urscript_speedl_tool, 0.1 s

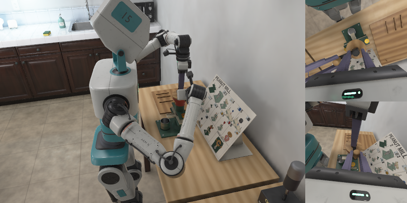R 151 654 1022, -5 57 82, 100 -1 6, 24. L 132 658 1105, -1 100 -2, 4 2 100, 42. Base. Camera 924, -2 56 83, 100 3 0

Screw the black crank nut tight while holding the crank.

speedl(in_tool([0.000, 0.006, 0.002, 0.05, 0.00, -0.01]), a=5) # right
rq_move(135) # right
speedl(in_tool([0.000, 0.000, 0.000, 0.00, 0.00, 0.00]), a=5) # left
rq_move(171) # left
set_base([0.000, 0.000, 0.00])
